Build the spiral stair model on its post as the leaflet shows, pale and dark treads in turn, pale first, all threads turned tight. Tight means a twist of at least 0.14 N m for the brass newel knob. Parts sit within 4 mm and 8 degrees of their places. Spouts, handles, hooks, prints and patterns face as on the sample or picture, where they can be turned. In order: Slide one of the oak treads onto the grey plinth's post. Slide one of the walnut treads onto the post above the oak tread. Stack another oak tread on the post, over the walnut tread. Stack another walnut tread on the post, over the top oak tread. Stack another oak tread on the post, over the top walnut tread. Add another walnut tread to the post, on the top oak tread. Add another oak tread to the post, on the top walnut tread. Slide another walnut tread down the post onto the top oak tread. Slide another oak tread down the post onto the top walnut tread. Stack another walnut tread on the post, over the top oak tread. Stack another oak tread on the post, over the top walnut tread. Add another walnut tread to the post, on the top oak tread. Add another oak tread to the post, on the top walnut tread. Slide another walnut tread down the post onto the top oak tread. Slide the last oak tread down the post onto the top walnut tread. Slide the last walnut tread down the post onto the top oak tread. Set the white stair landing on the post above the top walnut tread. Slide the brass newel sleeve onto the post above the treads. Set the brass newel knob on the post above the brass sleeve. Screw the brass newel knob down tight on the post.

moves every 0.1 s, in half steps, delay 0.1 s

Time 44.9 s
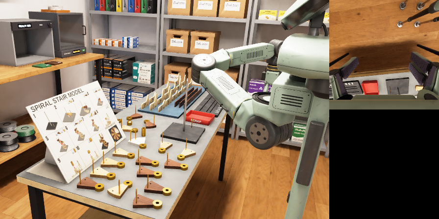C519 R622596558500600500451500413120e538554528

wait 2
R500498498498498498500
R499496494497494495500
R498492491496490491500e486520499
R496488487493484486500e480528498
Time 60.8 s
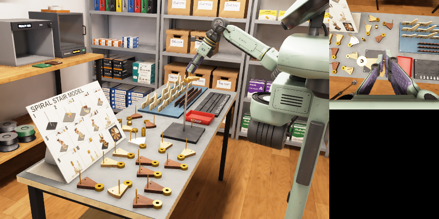C519 R533570594452587515531501595003e624557533

R500552500500502500500
R500570500
R502584500
R502588500500500500500
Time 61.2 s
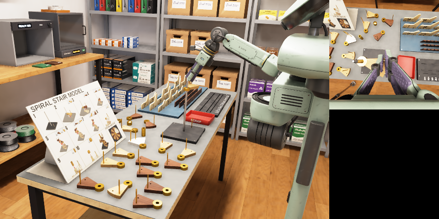C519 R533584594452587516532500595003e629564533

R500588500
R500588500
R500588500
R502586500e515536497
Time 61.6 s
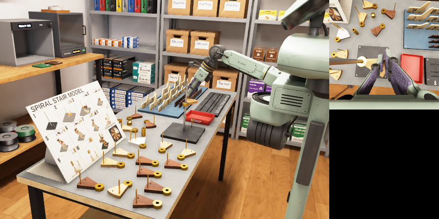C519 R533603594452587516532500595003e633574533

R502574500
R500562500
R500544500
R500526500
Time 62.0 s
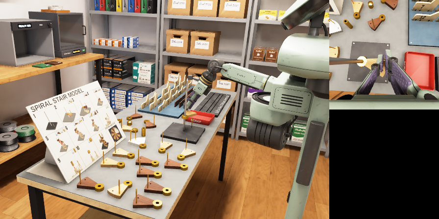C519 R533617594452587516532500595003e634580532

R502510500
R502502500
hold
hold
hold
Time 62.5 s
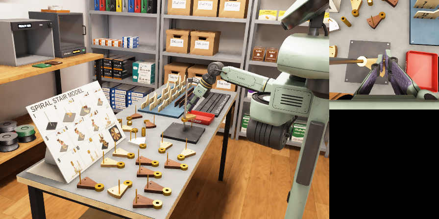C519 R533619594452587516532500595003e635581532

R500504500500502500500
R500508498
R500514498500502500500
R500520500
R500534500
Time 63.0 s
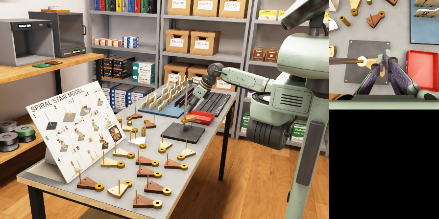C519 R533621594453587516533500594003e635582532

R500544500
R500544500
R500538500
R500526500
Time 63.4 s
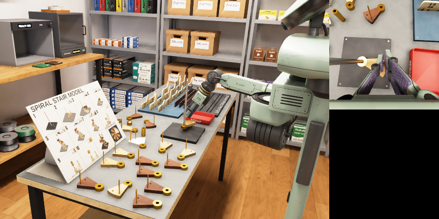C519 R533630594453587516533500594003e636587532

R500516500500500500510
R500506498500500500506
hold
hold
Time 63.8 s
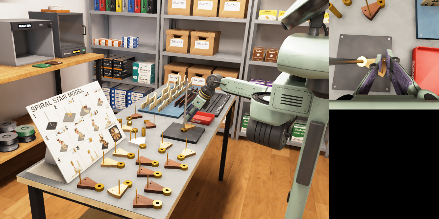C519 R533633594453587516533500594012e636588532

hold
hold
R506488499
R513476496500500498506
R522460492500498498500
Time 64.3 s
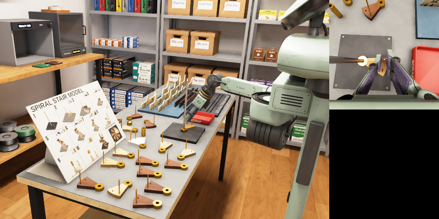C519 R534631594453587516533500594012e636587531

R529448489500494500500
R529448485500482502500
R526452481500470500500
R522460474498464500500
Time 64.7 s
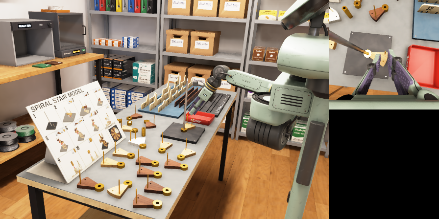C519 R540621591451587512524500597018e640583529

R519464467498462500500
R516472460500462500500
R511476455500462500500
R506480448500462500500
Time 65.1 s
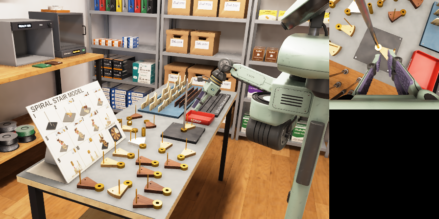C519 R544613582450587497493500600018e641583527

R502484441500462500500
R496490438498462500500
R493492433498462500500
R488494428498462500500
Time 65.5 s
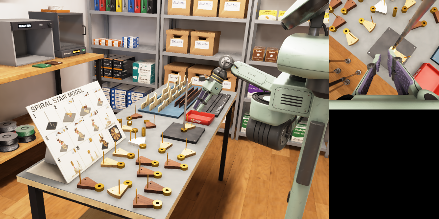C519 R544610568453587483465500594018e641584527

R483496423500462500500
R477498420500462500500
R471500419498462500500
R468502416498462500500
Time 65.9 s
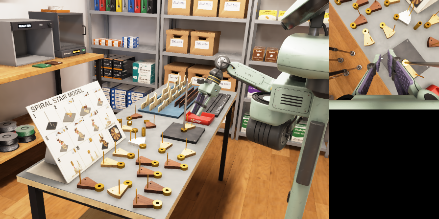C519 R539610551460587471440499580018e639586529

R462504413498462500500
R458504412500462500500
R454506411500462500500
R452506411498462500500
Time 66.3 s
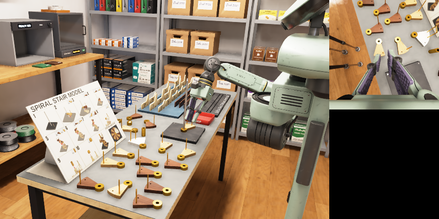C519 R530611532470587461420500560018e631587535

R451506411498462500500e438496533
R448508412500462500500e430494533
R446508414500464500500e418494533
R445508416498464500500e415494530
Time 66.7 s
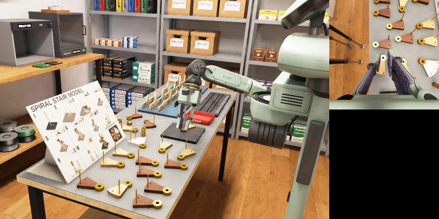C519 R519612513483587454406500535018e615586542

R445508418500462502500
R447510418500462502500
R448510422500462500500
R449512427498462500500
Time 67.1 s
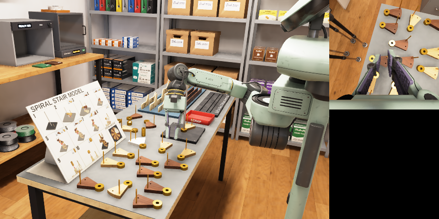C519 R507614495497587451400501507018e593584547

R451512429498464502500
R454512434500464502500
R456512436500462500500
R459512441500464500500
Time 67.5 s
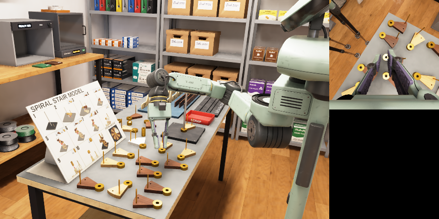C519 R496617481512587451403501478018e569585546

R462512446500464502500
R463512448500462502500
R467514451500462500500e414494469
R472514458500464500500e427498469
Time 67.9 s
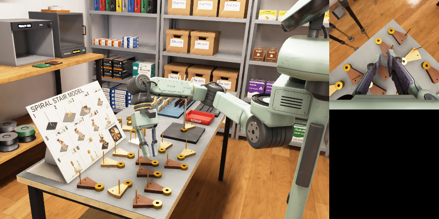C519 R488620469525586456413501451018e549585541

R475512462500464502500e435502469
R480512467500464502500e441500468
R485512475500464500500e451484470
R489508484500470500500e466472477
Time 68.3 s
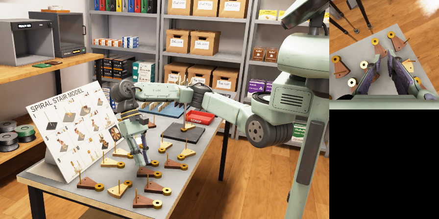C519 R484622463535586464427500431018e539585535

R494504491500476500500e477478483
R499502496500484502500e486482489
R500502498500490502500
R500500500
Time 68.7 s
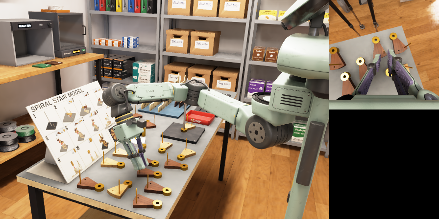C519 R483623461540587470440500420018e532580531

hold
hold
R505510497e500500500
R510524492e504504503
R517538487
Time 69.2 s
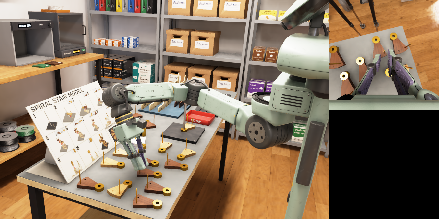C519 R484625460540587470440500420018e533580531

R522546484500502500500
R521544486
R516534489
R512524492
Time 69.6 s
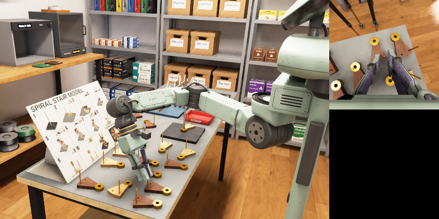C519 R488634457540587470439500420018e534585532

R507516495
hold
hold
R500500500500500500482
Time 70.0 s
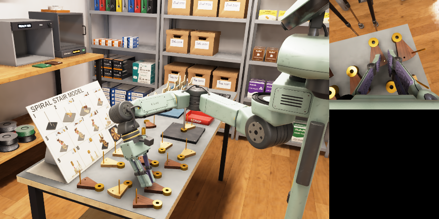C519 R489637456540587470439500421018e534586533

hold
hold
hold
hold
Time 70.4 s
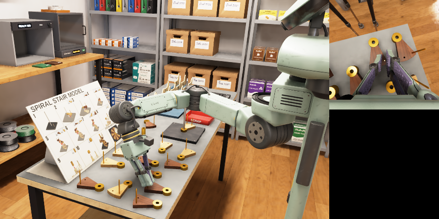C519 R489637456540587470439500421004e534586533

hold
hold
hold
R500488500
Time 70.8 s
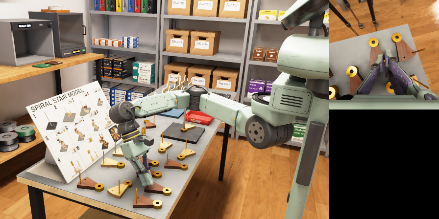C519 R489637456540587470439500421003e534586533

R500474500
R500458500500508500500
R498444500500518498500
R498430500500526498500
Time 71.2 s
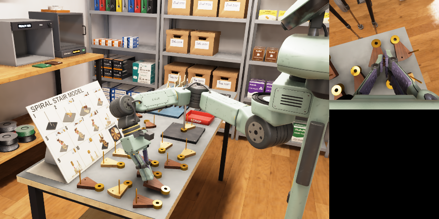C519 R489628456538587467434500425003e536582533

R498416502500532500500
R499410504500534500500e532448513
R501408506498534500500e535446511
R501408506498534500500
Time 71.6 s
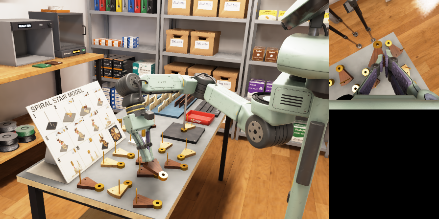C519 R489609457528587459418500443003e543571536

R504406509498534500500
R506404511500534498500
R509402514500536498500
R513404517498534500500e555444503
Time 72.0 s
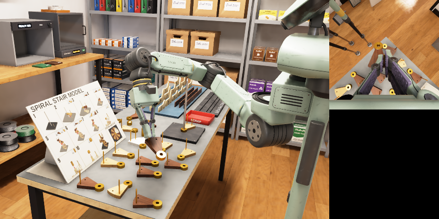C519 R490589459517587454406500467003e551560537

R518406520498534500500
R522410523500534500500
R527414526500534500500e548480505
R533420531500534500500e547490507
